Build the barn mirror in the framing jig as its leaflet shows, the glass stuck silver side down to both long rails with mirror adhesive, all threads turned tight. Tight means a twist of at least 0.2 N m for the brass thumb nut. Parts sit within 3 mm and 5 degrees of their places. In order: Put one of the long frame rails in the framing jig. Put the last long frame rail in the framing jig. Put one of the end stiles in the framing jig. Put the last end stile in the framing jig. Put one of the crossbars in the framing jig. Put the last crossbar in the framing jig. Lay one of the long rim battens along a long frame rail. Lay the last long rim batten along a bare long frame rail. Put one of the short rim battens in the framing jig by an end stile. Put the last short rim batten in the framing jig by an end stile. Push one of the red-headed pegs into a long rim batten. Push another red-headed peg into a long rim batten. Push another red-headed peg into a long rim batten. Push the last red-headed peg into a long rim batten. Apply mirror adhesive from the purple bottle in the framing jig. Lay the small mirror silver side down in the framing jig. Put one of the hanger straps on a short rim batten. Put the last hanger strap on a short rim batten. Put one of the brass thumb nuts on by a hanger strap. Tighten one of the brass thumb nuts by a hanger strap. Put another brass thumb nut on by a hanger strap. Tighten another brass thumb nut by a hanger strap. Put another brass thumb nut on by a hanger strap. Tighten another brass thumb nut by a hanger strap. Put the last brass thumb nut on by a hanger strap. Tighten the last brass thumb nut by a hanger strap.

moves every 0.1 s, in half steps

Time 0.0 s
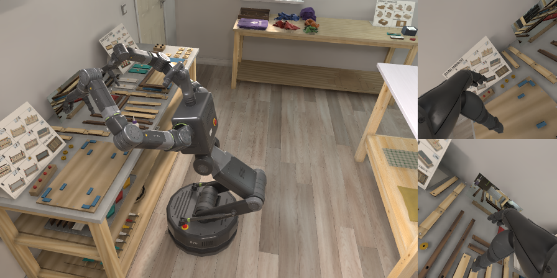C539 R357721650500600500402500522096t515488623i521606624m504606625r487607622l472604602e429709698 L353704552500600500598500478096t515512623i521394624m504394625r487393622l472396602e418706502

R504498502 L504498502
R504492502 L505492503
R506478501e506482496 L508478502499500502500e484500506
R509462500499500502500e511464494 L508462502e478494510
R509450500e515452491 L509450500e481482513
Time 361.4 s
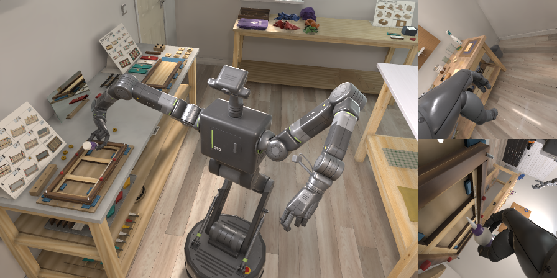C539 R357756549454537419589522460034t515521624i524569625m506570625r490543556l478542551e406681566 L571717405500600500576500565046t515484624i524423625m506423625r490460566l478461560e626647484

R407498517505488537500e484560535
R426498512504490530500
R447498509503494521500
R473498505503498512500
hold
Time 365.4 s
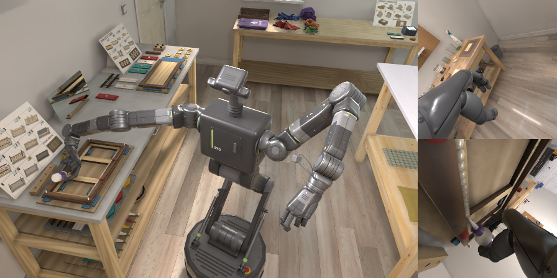C539 R330767505453529416584543468034t514521624i524569625m507570625r490543556l478542551e401709537 L571717404500600500576500565046t515484624i524423625m506423625r490460566l478461560e626646484

R493498464e503518484
R493498462
R494500464
R495496463e501516487
R495498463t504518496e503520488
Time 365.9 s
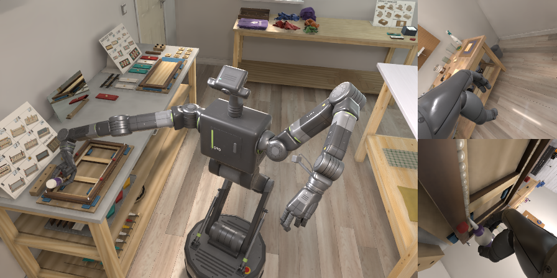C539 R328767496453529416584543468034t514521624i524569625m507570625r490543556l478542551e401714534 L571717404500600500576500565046t515484624i524423625m506423625r490460566l478461560e625646484

R496498465e502518490
R497498479
hold
hold
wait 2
Rt501518496i499491498
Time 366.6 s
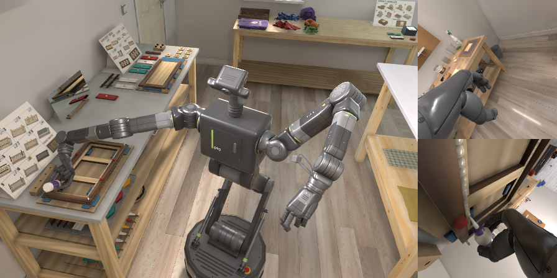C539 R327767492453528416584543468034t516521624i524569625m507570625r490543556l478542551e402716532 L571717404500600500576500565046t515484624i524423625m506423625r490460566l478461560e625646484

R502498501
hold
hold
hold
R499498484
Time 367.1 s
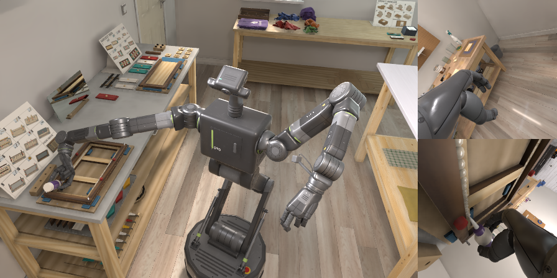C539 R328767492453528416584543468034t515521624i524569625m507570625r490543556l478542551e402716532 L571717404500600500576500565046t515484624i524423625m506423625r490460566l478461560e625646484

R495494472
R498476475
R500456487
R506444496504498506500
R513444501509498513500
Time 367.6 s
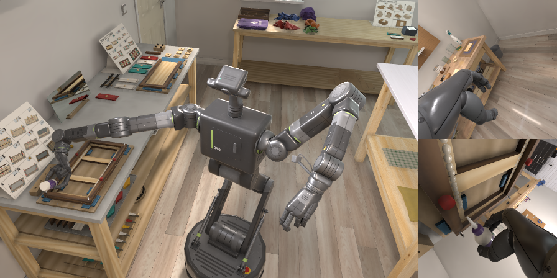C539 R327761488453528416584544468034t516521624i524569625m507570624r490543556l478542551e402711529 L571717404500600500576500565046t515484624i524423625m506423625r490460566l478461560e625646484

R520456505517496521500
R525472507522496528500
R529480509523494531500
R529482509523494531500
R529482509526494530500
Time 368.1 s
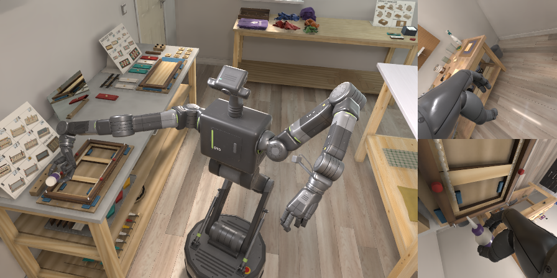C539 R333752490449532420571568482034t516521624i524569625m507570624r490543556l478542551e411697511 L571717404500600500576500565046t515484624i524423625m506423625r490460566l478461560e625646484

R529482509526496530500
R529482509525496531500
R526484510523494531500
R526484510524494529500
R524486511526494530500
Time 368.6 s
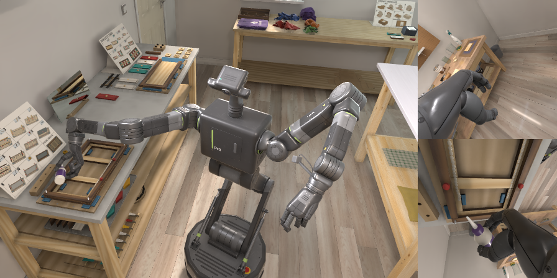C539 R340748493444534425550587503034t516521624i524569625m507570624r490543556l478542551e425693495 L571717404500600500576500565046t515484624i524423625m506423625r490460566l478461560e625646484

R523488513526494530500
R523488513525494527500
R520488514525494527500
R519490515527494528500e546526462
R517492516527494528500e545536464
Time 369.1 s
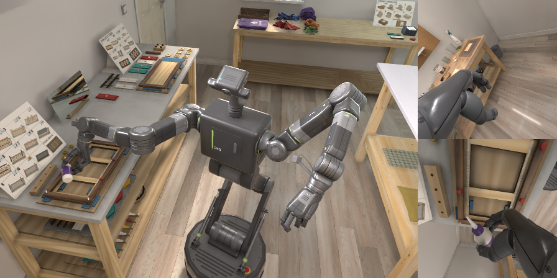C539 R345746497439536430525593527034t515521624i524569625m507570624r490543556l478542551e437697484 L572717404500600500576500565046t515484624i524423625m506423625r490460566l478461560e625647484

R517492516528494526500e543532469
R514492517528492526500
R513496519528492526500t500518496m499492498
R512498521528494526500
R510496522529494524500e535556481
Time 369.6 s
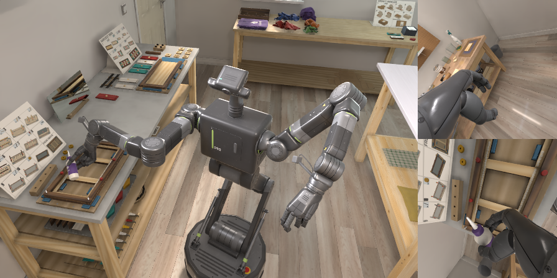C539 R349745501435538435503587549034t514521624i524569625m506570625r490543556l478542551e448706477 L572717404500600500576500565046t515484624i524423625m506423625r490460566l478461560e625646484

R509498524529492524500e531580486
R507500523529492524500e528596493
R505500522529494524500e525604503
R505500522530494525500t503518496e523608513
R506502525530492525500e520610523
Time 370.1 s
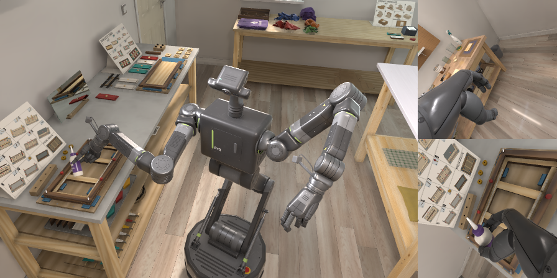C539 R351745508429540442479567572034t514521624i524569625m506571625r490543556l478542551e455730477 L572717404500600500576500565046t515484624i524423625m506423625r490460566l478461560e625646484

R506500525529492524500e518608533
R506500525529492524500e516608542
R506502525527492523500e515604549
R504502520524494520500e512590550
R502500514517496515500e508566545
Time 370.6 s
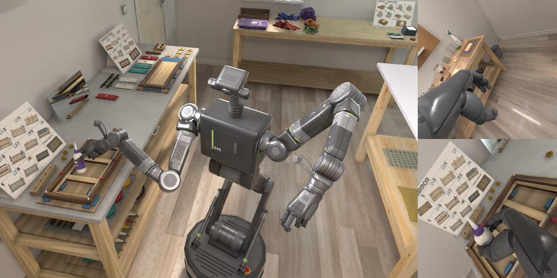C539 R353745513425540447463543583034t514521624i524569625m506570625r490543556l478542551e459757487 L572717404500600500576500565046t515484624i524423625m506423625r490460566l478461560e625647484

R501500507507498508500e504536526
hold
hold
R497498501500500500500
R499498502
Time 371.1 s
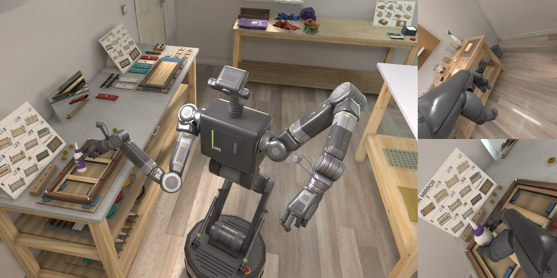C539 R353745515424539448460536584034t514521624i524569625m506570625r490543556l478542551e459762491 L572717404500600500576500565046t515484624i524423625m506423625r490460566l478461560e625647484

R499488502e503480493 L499488502e502488501
R499472502e508452486 L499472502e501472503
R500456500e510432483 L499456502e501458503
R500448500t504518496e508426484 L499448502e498452504
R498448499e506428487 L500446500e498452504
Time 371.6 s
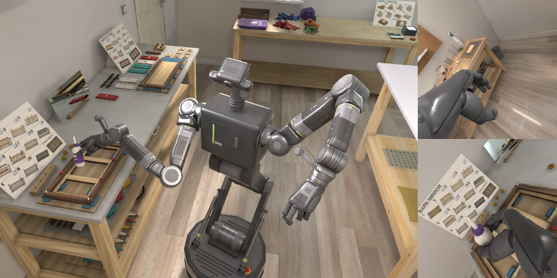C539 R353735515424539448460536584034t515521624i524570625m506570625r490543556l478542551e461749488 L572707405500600500576500565046t515484624i524423625m506423625r490460566l478461560e625639484

R498456499e506436492 L498454499e498452499
R498460499e508442493 L498458499e498454499
R497460501e507444494 L498460499e498456499
R499460502e506442492 L498458499e500456500
R499466502e508446493 L497464501e502458496
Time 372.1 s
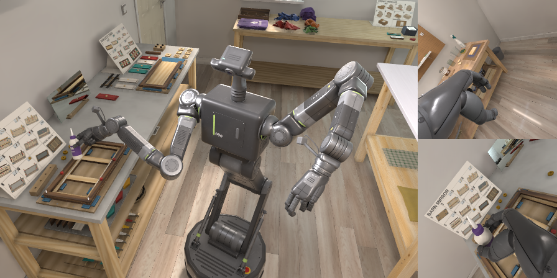C539 R353725515424539448460536584034t516521624i524570625m506570625r490543556l478542551e462733486 L572696404500600500576500565046t515484624i524423625m506423625r490460566l478461560e625627484

R500478500e510456493 L497478501e503466495
Re506476496
hold
Rt501518496
hold
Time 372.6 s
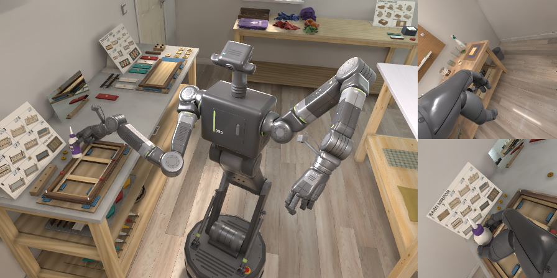C539 R353723514424539448460536584034t516521624i524570625m506570625r490543556l478542551e463728485 L572695404500600500576500565046t515484624i524423625m506423625r490460566l478461560e625623483

hold
R507504523504496502500e495530520
R518510548509490504500e491564544
R531518576513482506500e485602581
R541522594516478508500e482624620
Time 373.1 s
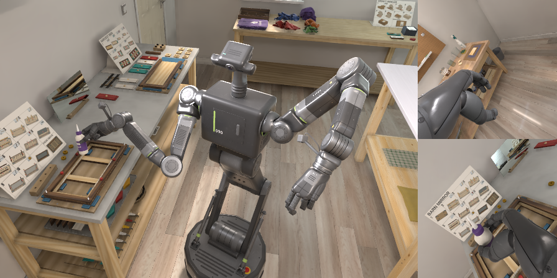C539 R358726526428541444452529583034t515521624i524569625m506570625r490543556l478542551e462740494 L572695404500600500576500565046t515484624i524423625m506423625r490460566l478461560e625623483

R544524601518476508500e489628653
R544524601517474510500e501614670
R545524602517474510500e512584655
R546524600516478508500e521556626 L500498500
R546524600515482507500e528538607
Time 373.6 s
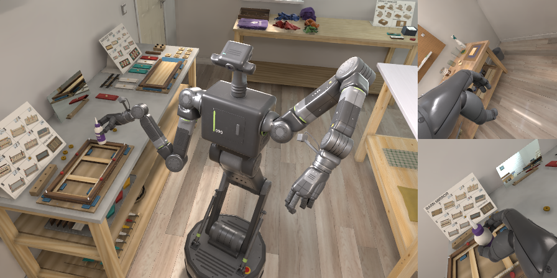C539 R369732549436544437435513575034t515521624i524569625m506570625r490543556l478542551e463765532 L572695405500600500576500565046t515484624i524423625m506423625r490460566l478461560e625623483

R546526600513484506500e534528599
R545524598511486505500e538520590
R545524598509488504500e536512576
R543524597505492503500e529506557
R544524595504496502500e529504553
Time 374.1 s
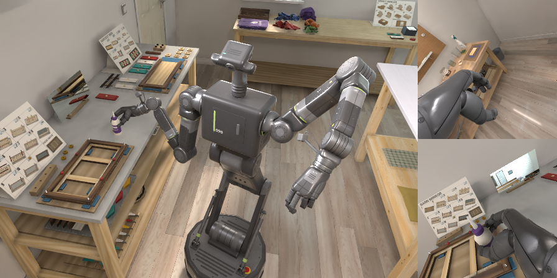C539 R383740578442548434426503568034t515521624i524569625m506570625r490543556l478542551e472770553 L572694405500600500576500565046t515484624i524423625m506423625r490460566l478461560e625623483

R544526595502498501500e531502556
R546526596e531500556
R545526598e530496555
R545524593e529494553
R536520576e523492541
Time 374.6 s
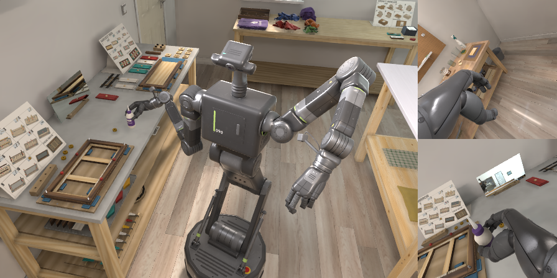C539 R394746602442547434426503567034t515521624i524569625m506570625r490543556l478542551e480769568 L572694405500600500576500565046t515484624i524423625m506423625r490460566l478461560e625623483

R526514554e516494532
R512506527
hold
hold
hold
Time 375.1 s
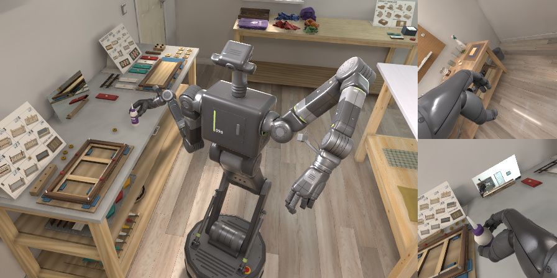C539 R398748609442548434426503567034t515521624i524569625m506570625r490543556l478542551e482769572 L572695405500600500576500565046t515484624i524423625m506423625r490460566l478461560e625623483

hold
hold
R497500497
hold
R497500497
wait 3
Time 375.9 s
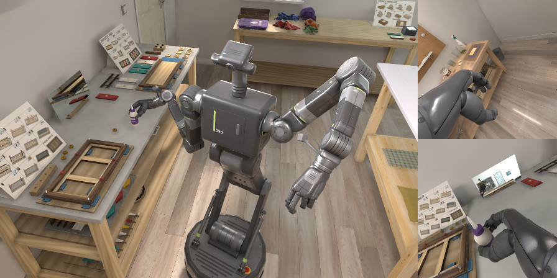C539 R398749609442548434426503567034t515521624i524569625m506570625r490543556l478542551e482769572 L572695405500600500576500565046t515484624i524423625m506423625r490460566l478461560e625623483

R498512499
R499526497502500501500
R499544497
R499554497501500503500
R501558498
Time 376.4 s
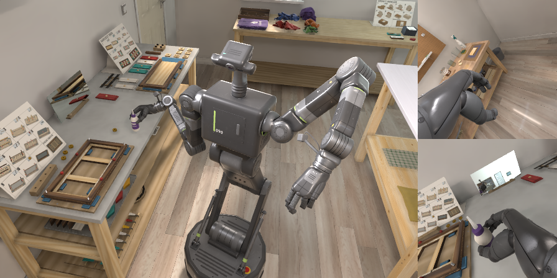C539 R398759609441547434426501567034t515521624i524569625m506570625r490543556l478542551e484770567 L572695405500600500576500565046t515484624i524423625m506423625r490460566l478461560e625623483

R501554498502500501500e507502475
R499542497e502502481
R499526497
R498514499
R498508499
